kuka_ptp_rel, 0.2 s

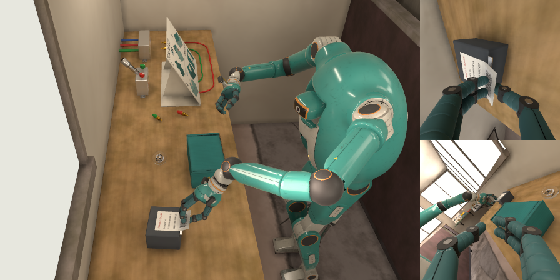R joints 13 49 -9 111 -56 46 -121, 427 -148 176, 34 94 -7, 70 -30 -64, 13, tips 0 -15 146, 12 15 146, -12 14 146. L joints 78 67 -83 98 -136 58 -115, 612 324 91, 62 18 -77, -79 11 -61, 4, tips 0 11 146, 12 -11 147, -12 -11 147. Torso joints 477. Base. Camera 642 1109 1129, -9 -74 -66, -99 10 2

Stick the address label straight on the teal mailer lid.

R: GRIP(13.1)
L: PTP_REL {A1 -0.04, A2 0.34, A3 0.03, A4 0.50, A5 -0.07, A6 0.11, A7 0.15}
L: GRIP(0.0)
L: SET_thumb({thumb_x 0.0, thumb_y -2.9, thumb_z 0.1})
L: SET_index({index_x 0.0, index_y 0.6, index_z 0.2})
L: SET_middle({middle_x 0.0, middle_y 2.9, middle_z 0.1})
